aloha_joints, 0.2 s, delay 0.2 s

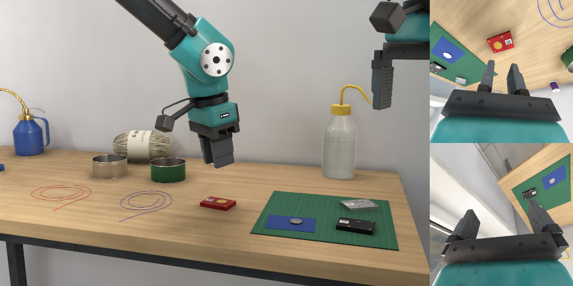R joints -6 38 82 -22 64 17, 698 -276 224, 0 0 -100, 0 100 0, 94. L joints -16 52 86 -29 41 16, 739 84 92, 16 -6 -99, 35 94 0, 27. Camera 134 -427 289, 74 64 -21, 65 -76 -1
[-0.277, 0.915, 1.502, -0.512, 0.710, 0.284, 0.29, -0.107, 0.665, 1.436, -0.391, 1.111, 0.295, 1.00]

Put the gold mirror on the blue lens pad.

[-0.267, 0.957, 1.492, -0.528, 0.666, 0.280, 0.29, -0.107, 0.665, 1.436, -0.390, 1.112, 0.294, 1.00]
